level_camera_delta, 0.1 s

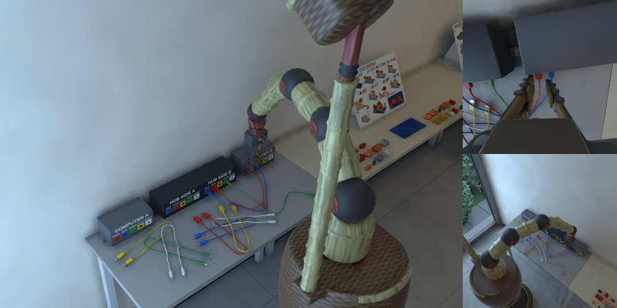R 134 1343 1688, 0 100 1, 82 0 57, 26. Base. Camera 1423, 2 61 79, 100 -3 0

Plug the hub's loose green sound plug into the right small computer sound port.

R508472497500519500500 B500500500
